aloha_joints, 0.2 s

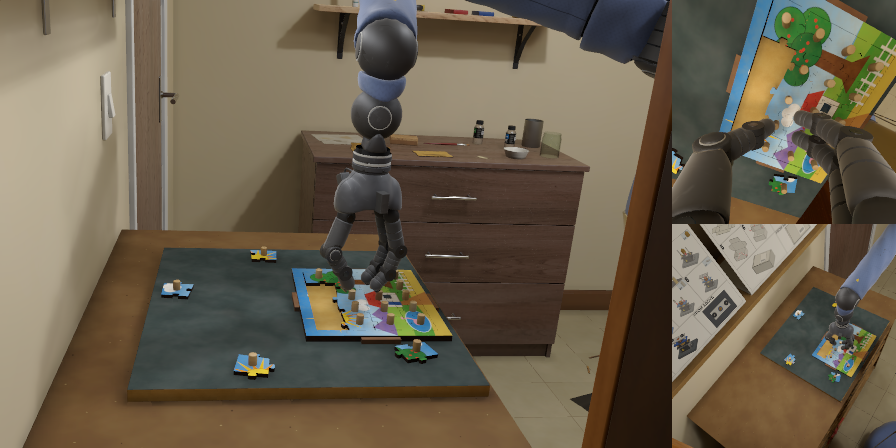R joints 109 27 -119 121 -65 4 -22, 626 -83 81, 1 -1 -100, -92 -39 -1, 22, tips 0 -23 177, 15 22 178, -15 22 178. Torso joints 725. Base. Camera 784 990 510, -10 -95 -30, -99 8 7
[1.899, 0.476, -2.071, 2.114, -1.138, 0.061, -0.391, 0.15, 0.000, -0.023, 0.177, 0.015, 0.022, 0.178, -0.015, 0.022, 0.178, 0.725, 0.000, 0.000, 0.000]

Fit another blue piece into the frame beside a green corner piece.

[1.913, 0.423, -2.081, 2.132, -1.105, 0.070, -0.753, 0.15, 0.000, -0.023, 0.176, 0.015, 0.021, 0.178, -0.015, 0.022, 0.178, 0.725, 0.000, 0.000, 0.000]
